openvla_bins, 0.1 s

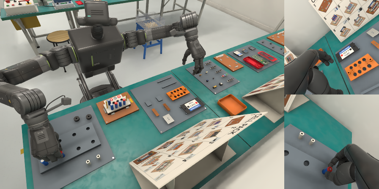R -309 218 572, -5 66 75, 42 69 -59, 3, tips 15 34 125, 16 60 126, 6 44 75, -10 40 66, -22 39 59. L 249 -142 795, -5 66 75, -50 -66 55, 73, tips 15 -3 124, 24 -91 125, 6 -91 125, -10 -41 66, -21 -39 60. Base. Camera 639, 5 -66 -75

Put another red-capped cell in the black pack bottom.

128 128 128 128 128 128 0 128 131 127 129 125 127 128 128 127 128 128 127 128 128 127 128 128 128 128 128 128 196 128 128 128 128 128 128 128 128 128 128 128 128 128 128 128 128 128 128
